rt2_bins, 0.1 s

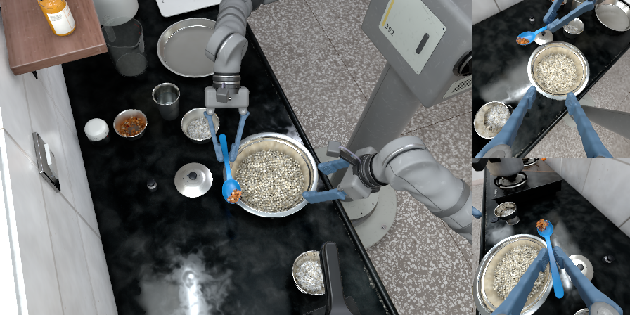R 621 67 1036, 31 66 -69, 93 -36 7, 11. L 465 230 1063, 29 -41 -86, -81 -58 0, 66. Camera 814 514 1941, -21 -42 -88, -91 42 1

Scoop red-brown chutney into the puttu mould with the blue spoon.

0 121 145 126 127 127 131 241 115 145 129 129 128 128 120
